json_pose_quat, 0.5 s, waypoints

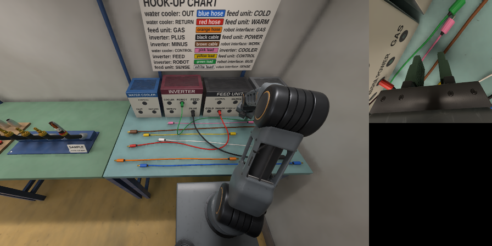R 523 -212 90, 29 -27 -92, -72 -69 -3, 28. Base. Camera 17 164 628, 65 -2 -76, -3 -100 0
{"arm": {"position": [0.523, -0.212, 0.090], "rotation": [0.066, 0.900, -0.386, 0.191], "gripper": 0.028}, "base": [0.000, 0.000, 0.000]}

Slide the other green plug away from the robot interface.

{"arm": {"position": [0.528, -0.304, 0.071], "rotation": [0.110, 0.753, -0.626, 0.172]}}
